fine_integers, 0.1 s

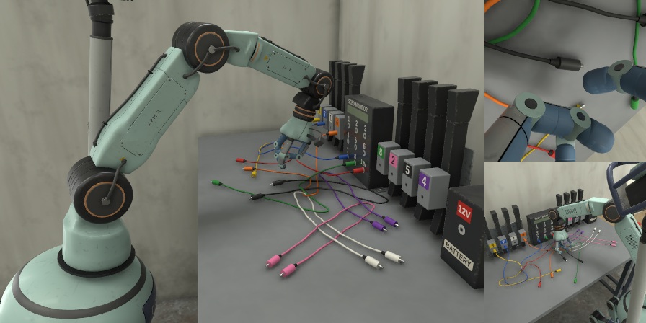R 421 221 58, -34 2 -94, -94 9 34, 35, tips 0 28 103, 21 12 133, -21 12 133. Base. Camera 199 -788 447, 9 94 -33, 99 -12 -6
42099,22123,5781,19420,-21244,-3660,3493,0,2832,10254,2078,1202,13273,-2082,1207,13256,0,0,0

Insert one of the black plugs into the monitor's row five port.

41994,22492,5289,19795,-20936,-3530,3447,0,2789,10243,2073,1193,13280,-2134,1284,13215,-1,9,-1
